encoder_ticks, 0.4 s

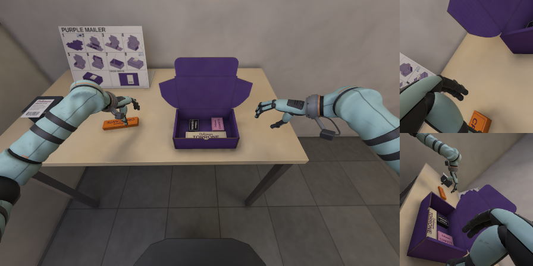R joints 33 64 -13 110 116 -64 -13, 503 -217 966, 19 33 -93, 46 80 38, 48, tips 13 9 104, 18 70 105, 4 70 105. L joints 46 53 -25 96 71 -80 41, 602 275 893, 8 3 -100, -96 28 -6, 71, tips 12 3 104, 18 -82 105, 4 -81 105. Torso joints 214. Base. Head 0 42. Camera 159 0 1330, 62 0 -78, 0 -100 0
2426,2775,1902,3299,3364,1321,1902,48,13,9,104,18,70,105,4,70,105,2569,2655,1765,3146,2861,1137,2513,71,12,3,104,18,-82,105,4,-81,105,214,0,0,2048,2047,2526

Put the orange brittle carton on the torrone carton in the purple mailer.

2426,2774,1901,3298,3363,1321,1901,48,13,9,104,18,70,105,4,70,105,2582,2646,1785,3038,2803,1094,2638,71,12,3,104,18,-82,105,4,-81,105,214,0,0,2048,2045,2525
